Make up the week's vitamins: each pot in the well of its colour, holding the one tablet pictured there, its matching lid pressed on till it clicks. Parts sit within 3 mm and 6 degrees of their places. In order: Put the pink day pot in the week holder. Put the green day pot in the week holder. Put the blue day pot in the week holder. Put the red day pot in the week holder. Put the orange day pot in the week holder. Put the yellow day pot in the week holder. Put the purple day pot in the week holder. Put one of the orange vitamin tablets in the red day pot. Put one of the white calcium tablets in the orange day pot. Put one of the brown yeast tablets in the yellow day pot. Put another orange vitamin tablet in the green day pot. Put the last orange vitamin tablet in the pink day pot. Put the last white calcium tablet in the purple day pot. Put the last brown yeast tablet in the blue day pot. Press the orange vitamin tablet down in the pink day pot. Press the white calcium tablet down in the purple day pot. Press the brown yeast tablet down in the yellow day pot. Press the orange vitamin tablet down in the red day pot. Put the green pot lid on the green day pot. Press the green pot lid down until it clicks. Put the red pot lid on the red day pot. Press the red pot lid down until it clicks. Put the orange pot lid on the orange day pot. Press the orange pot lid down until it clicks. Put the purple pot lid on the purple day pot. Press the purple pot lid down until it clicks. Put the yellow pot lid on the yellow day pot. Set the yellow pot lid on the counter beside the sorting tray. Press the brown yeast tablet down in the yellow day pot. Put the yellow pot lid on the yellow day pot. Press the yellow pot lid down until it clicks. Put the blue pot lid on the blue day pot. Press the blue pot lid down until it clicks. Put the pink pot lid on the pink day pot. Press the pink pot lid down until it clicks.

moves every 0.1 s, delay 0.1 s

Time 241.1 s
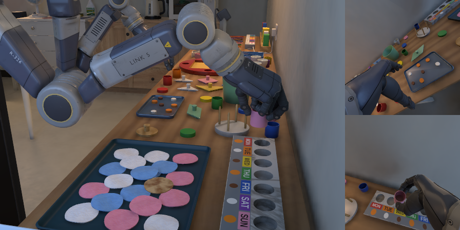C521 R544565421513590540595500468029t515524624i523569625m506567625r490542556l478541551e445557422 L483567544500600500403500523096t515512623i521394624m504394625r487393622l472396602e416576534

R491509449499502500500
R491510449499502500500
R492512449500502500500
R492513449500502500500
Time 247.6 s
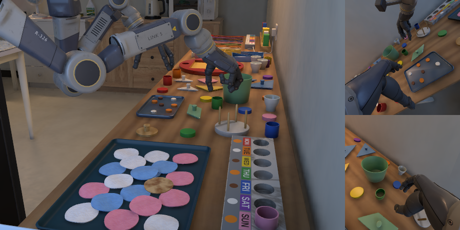C521 R535575506498596527600501505044t515517625i523576626m507576626r490540566l479539560e447548449 L483567544500600500403500523096t515512623i521394624m504394625r487393622l472396602e416576533

R499508536498495499500
R498509524499496499500
R499506511
hold
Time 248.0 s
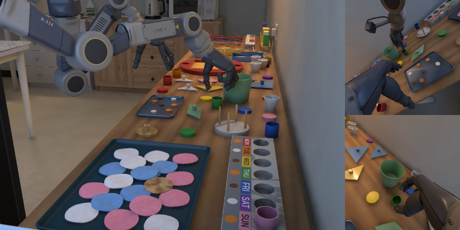C521 R535579524497597524599500512044t515517625i524576626m507576626r490540566l479539560e450539458 L483567544500600500403500523096t515512623i521394624m504394625r487393622l472396602e416576533

R499499498500500500500
hold
R499501499
R499512500
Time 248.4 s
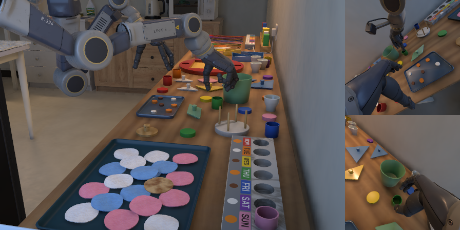C521 R535579524497597524599500512044t515517625i523576626m507576626r490540566l479539560e450538458 L483567544500600500403500523096t515512623i521394624m504394625r487393622l472396602e416576533

R499524500
R498523499
R498514499t500505500i500495500m500495500
R499507499t500506500m500494500
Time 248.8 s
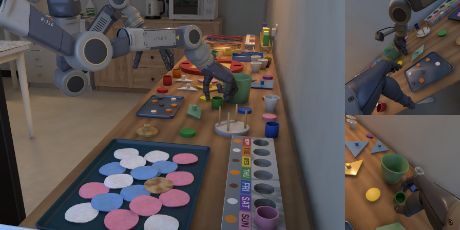C521 R535588524497597524599500512044t515517625i523576626m507576626r490540566l479539560e449539459 L483567544500600500403500523096t515512623i521394624m504394625r487393622l472396602e416576533

R499503499t500506500i500495500m500494500
Rt499505500i500495500m500494500
Rt499505500i500495500m500494500
Rt500500499i500494500m500499500
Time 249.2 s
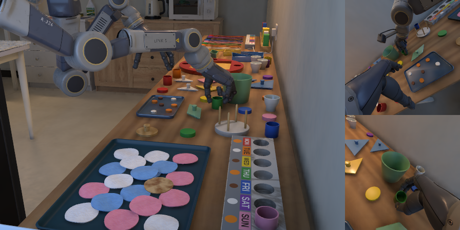C521 R536589524497597524599500512031t515523625i524569626m507569626r490540566l479539560e449539459 L483567544500600500403500523096t515512623i521394624m504394625r487393622l472396602e416576533

R498498499t500505499i500499500m500497499
R498491498t501511498i500498499m500495498r500500499l500500499
R499482496t501513498i499497499r500500497l501500497
R500473489i499496499m499494498
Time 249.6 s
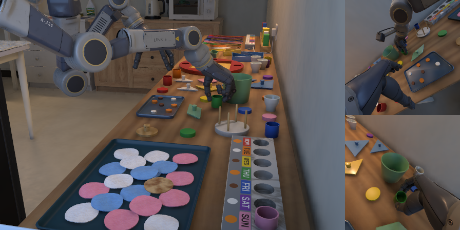C521 R535587524497597524599500512030t515524625i524568626m507569626r490540565l479539559e449539458 L483567544500600500403500523096t515512623i521394624m504394625r487393622l472396602e416576533

R501467479i499495499r500500497l501501497
R502469467r500500497
R502475459t501512497i499494498m500493497r500500497l500500498
R503482454t501514496r500500497l500500498
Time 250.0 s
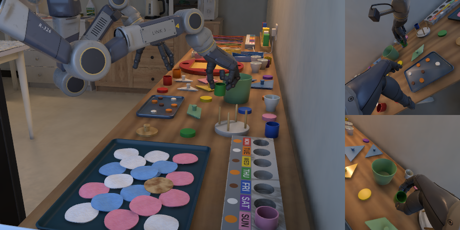C521 R536574512497597524599500512029t515524625i523568626m506568626r490540561l479540555e449543453 L483567544500600500403500523096t515512623i521394624m504394625r487393622l472396602e416576533

R503487451i500494498l500500498
R503491450m500493498r500501497l500501498
R503494450l500501498
R503496450
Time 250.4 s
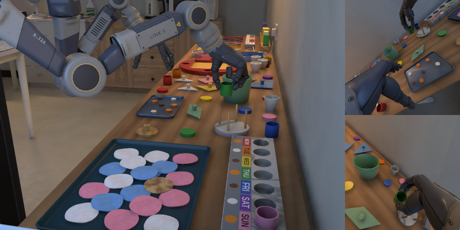C521 R538569491497597524599500512028t515525624i524568625m506568625r490541558l479540553e449549444 L483567544500600500403500523096t515512623i521394624m504394625r487393622l472396602e416576534

R503498449t500510498i499496499m500494498r499501499l500501499
R503500449l500501499
R503501450r500501499
R504502450r500501499
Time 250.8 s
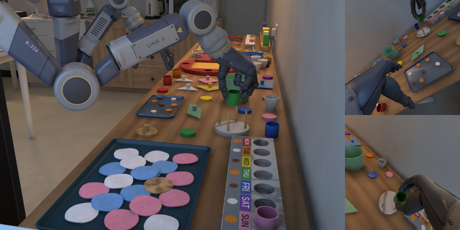C521 R539569468497597524599500512029t515524624i524568625m506568626r490542557l478541551e448553434 L483567544500600500403500523096t515512623i521394624m504394625r487393622l472396602e416576534

R504503450
R503505450
R503506450
R503506450
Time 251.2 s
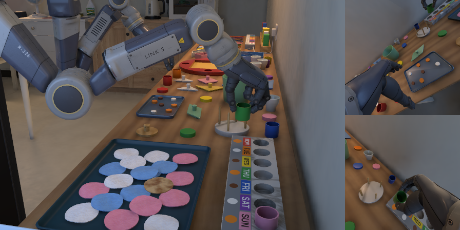C521 R541571446497597524599500512029t515524624i524568625m506568626r490542556l478542551e447555426 L483567544500600500403500523096t515512623i521394624m504394625r487393622l472396602e416576534

R503507450
R503508451
R503510451
R503511453
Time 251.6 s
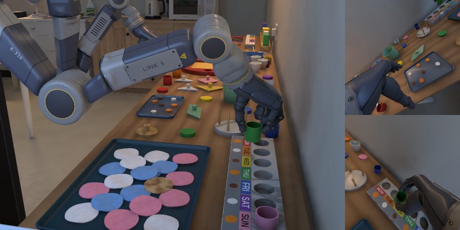C521 R543574427497597524599500512029t515524624i524568625m506568626r490542556l478542551e448554418 L483567544500600500403500523096t515512623i521394624m504394625r487393622l472396602e416576533

R503511457
R501511467t500512498i499494499m500493498r500501500
R500510479t500513497
R500506490t501514497
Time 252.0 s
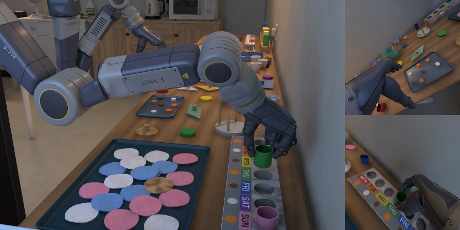C521 R544580407497597524599500512029t515524625i524568625m506568626r490543556l478542551e449551411 L483567544500600500403500523096t515512623i521394624m504394625r487393622l472396602e416576533

hold
hold
hold
R500503502497500507500
R500506503495500513500
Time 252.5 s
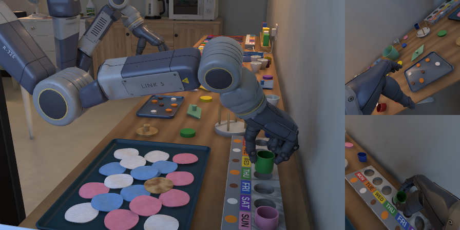C521 R544581405497597524599500512029t515524624i524568625m506568626r490543556l478542551e449551410 L483567544500600500403500523096t515512623i521394624m504394625r487393622l472396602e416576533

R500506502496500509500
R500506501
R501503500
R503501500500500497500
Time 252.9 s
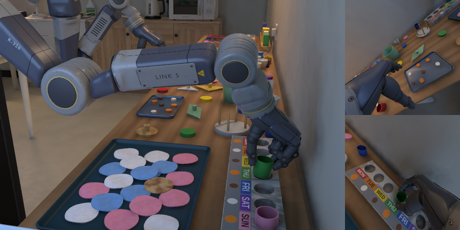C521 R544584406484597519598513512029t515524624i524568625m506568626r490543556l478542551e453546409 L483567544500600500403500523096t515512623i521394624m504394625r487393622l472396602e416576533

R500501500501500492500
R495504500502500489500
R494507499501500492500
R495508499500500496500
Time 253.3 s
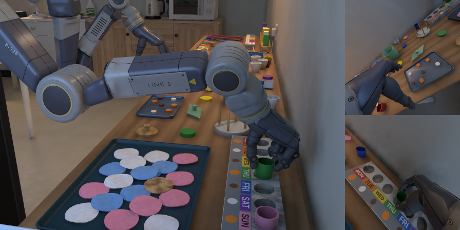C521 R545585406494598520599503512029t515524624i524568625m506568626r490543556l478542551e449551410 L483567544500600500403500523096t515512623i521394624m504394625r487393622l472396602e416576533

R498505499
hold
hold
R499500500t500511498i499495499m500494498
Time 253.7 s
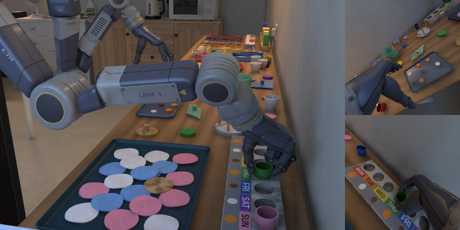C521 R544588406498598520599500512029t515524625i524568625m506568626r490543556l478542551e447553411 L483567544500600500403500523096t515512623i521394624m504394625r487393622l472396602e416576533

R499499500t500504500i500498500m500498500
R499498500t500499500i500501500m500501500
R499495500t500498500i500502500m500502500
R499486500t500497500i500503500m500503500
R499477502500499499500t500496500i500504500m500504500
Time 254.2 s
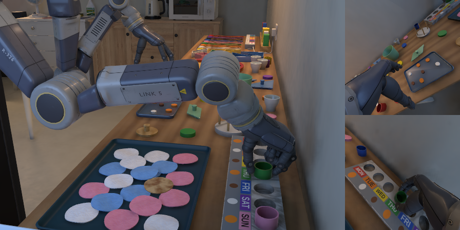C521 R544587406498598520599500512032t515522625i524569625m506570626r490543556l478542551e447553411 L483567544500600500403500523096t515512623i521394624m504394625r487393622l472396602e416576533

R502477510496495499500t500495500i500506500m500506500r500498503l500499504
R505481520492491499500t500499500i500503500m500502500r500499503l500499503
R509488532489488498500t500498500i500503500m500502500r500498506l501498506
R511494542488486497500r500500504l500499503
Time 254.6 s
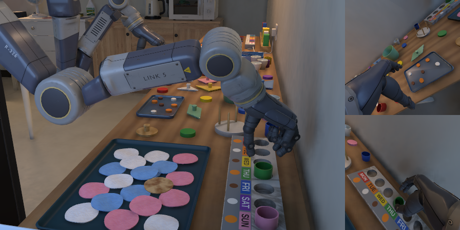C521 R545578410498599514598499519042t515518625i524575626m506575626r490542559l478541554e450551412 L483567544500600500403500523096t515512623i521394624m504394625r487393622l472396602e416576533

R513496548489486496500r500500504l500500503
R514497549489487495500r500500502l500500502
R514499550489487495500r500500502l501499502
R513500550489487494500r500500502l501500501
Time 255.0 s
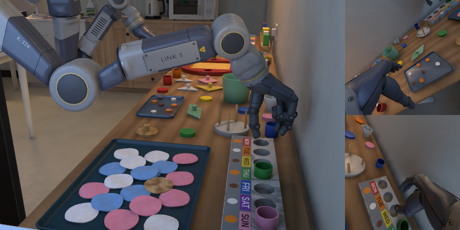C521 R551576427501600498593500537044t515517625i524576626m506576626r490541563l478540557e454547419 L483567544500600500403500523096t515512623i521394624m504394625r487393622l472396602e416576533

R513500550489487493500l501500501
R513501549490486493500r500499501
R512502546491486492500r500499501
R511503542491487492500
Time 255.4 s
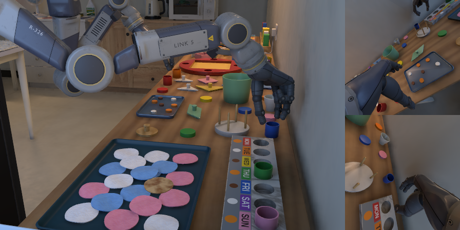C521 R559577452513597480582501558044t515517625i524576626m506576626r490541566l479539559e458541428 L483567544500600500403500523096t515512623i521394624m504394625r487393622l472396602e416576533

R508505534491488492500
R505505524493489492500
R501503512497493495500
hold
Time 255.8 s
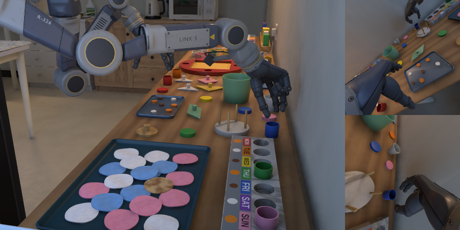C521 R564579467529591471569501572044t515517625i524576626m506576626r490540566l479539559e460536435 L483567544500600500403500523096t515512623i521394624m504394625r487393622l472396602e416576533

hold
R499499499
hold
R499501500
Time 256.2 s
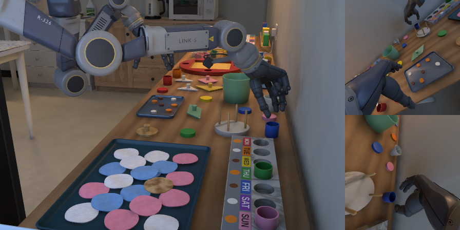C521 R564579468531591472568500573044t515517625i524576626m506576626r490540566l479539559e460536436 L483567544500600500403500523096t515512623i521394624m504394625r487393622l472396602e416576533

R499513499
R499525499
R498524499
R498514500t500506500i500495500m500494500
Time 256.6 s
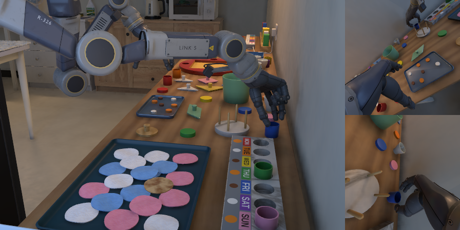C521 R564587468531591472568500573044t515517625i524576626m506576626r490540566l479539559e460536436 L483567544500600500403500523096t515512623i521394624m504394625r487393622l472396602e416576533

R498507500
Rt500506500i500494500m500494500
R499500499t500506500i500494500m500493500
Rt500502499i500494500m500493499
